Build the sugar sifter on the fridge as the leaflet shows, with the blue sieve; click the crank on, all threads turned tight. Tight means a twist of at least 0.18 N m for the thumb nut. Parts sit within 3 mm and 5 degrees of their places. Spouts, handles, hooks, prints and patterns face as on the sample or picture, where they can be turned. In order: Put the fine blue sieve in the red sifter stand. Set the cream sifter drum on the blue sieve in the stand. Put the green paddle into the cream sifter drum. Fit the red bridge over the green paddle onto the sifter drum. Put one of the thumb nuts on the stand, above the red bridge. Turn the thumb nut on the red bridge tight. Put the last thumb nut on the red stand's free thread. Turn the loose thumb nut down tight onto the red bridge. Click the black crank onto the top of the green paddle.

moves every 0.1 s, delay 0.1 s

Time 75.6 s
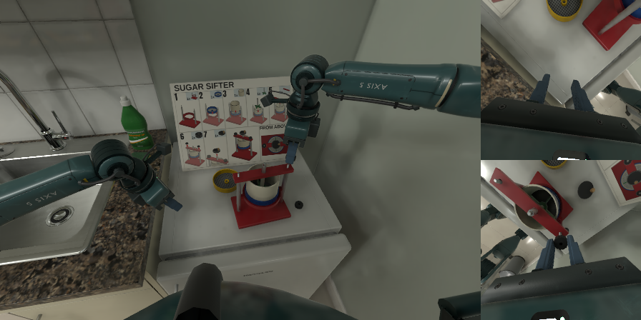C543 R531597354500600500535500594025e593534311 L451620336525594524569500428042e380568275 E492543

R499505500
R499508500
R499509500500500499500
R499509500
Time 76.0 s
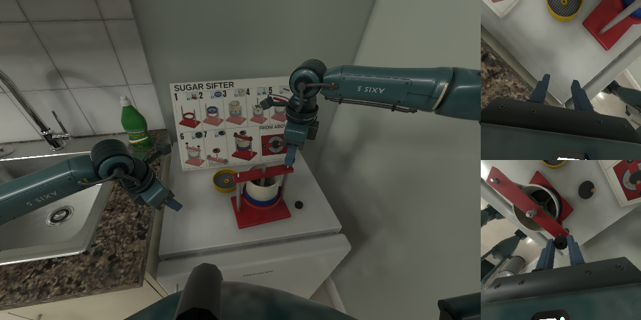C543 R531600354501600500535500594025e592536312 L451620336525594524569500428042e380568275 E492543

R500508500
R500507500
R500506500
R500504500
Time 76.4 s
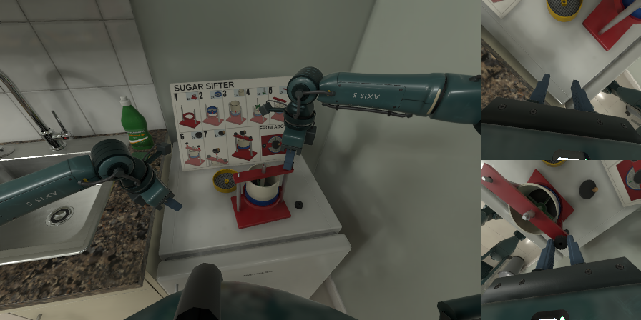C543 R531603354501600500535500594025e592537312 L451620336525594524569500428042e380568275 E492543

R500504500
hold
hold
R500504500500514500500
R500504500500529500500
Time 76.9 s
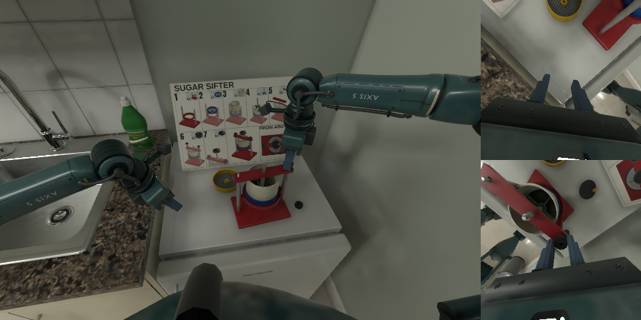C543 R531603354501600500535500594025e592537312 L451620336525594524569500428042e380568275 E492543

R500504500500539500500
R500503500500545500500
R500503500500549500500e501497499
R500503500500550500500
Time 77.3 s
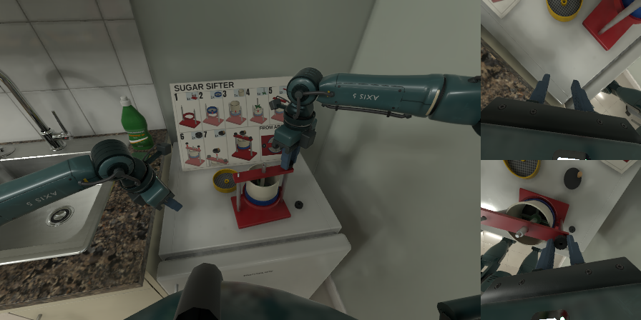C543 R531603354501600500584500554025e592537312 L451620336525594524569500428042e380568275 E492543

R500503500500550500500
R500503500500550500500
R500502500500549500500
R500502500500549500500
